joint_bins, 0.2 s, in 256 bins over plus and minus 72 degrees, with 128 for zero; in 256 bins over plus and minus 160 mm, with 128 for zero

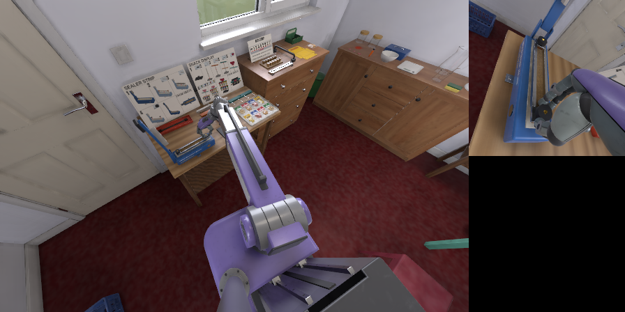R joints 8 83 149 37 -82 -90, 675 25 86, -1 0 -100, 21 98 -1, 20, tips 15 30 121, 24 64 123, 7 67 122, -8 30 72, -16 31 63. Torso joints 664. Base. Camera 20 141 831, 49 -23 -84, -43 -90 0

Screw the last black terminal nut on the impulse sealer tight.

126 127 92 122 155 166 13 128 132 126 127 126 128 127 125 128 128 127 126 128 128 126 128 128 128 128
